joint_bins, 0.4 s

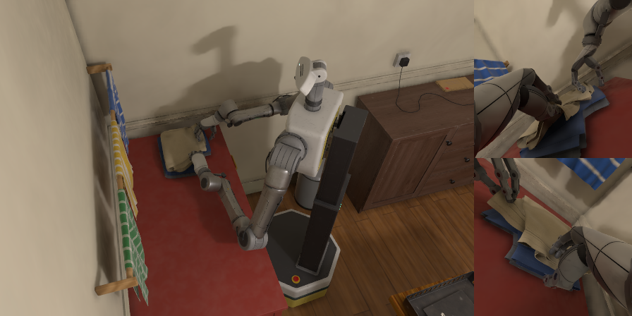R joints 27 32 -45 110 24 -58 25, 622 -81 850, 14 10 -98, 80 58 18, 48, tips 13 19 134, 25 83 136, 6 83 135, -11 83 131. L joints 3 31 -37 110 -7 -6 33, 577 97 886, 60 -47 -65, -51 40 -76, 0, tips 17 -41 135, 26 -54 136, 6 -54 137, -11 -52 131. Torso joints 766. Base. Camera -171 1203 2328, 28 -61 -74, -90 -43 0

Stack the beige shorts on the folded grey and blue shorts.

127 128 128 128 128 129 128 116 128 128 128 128 128 127 128 128 128 128 128 128 127 128 129 125 128 132 127 0 128 128 128 128 128 128 128 128 128 128 128 128 128 128 128 128
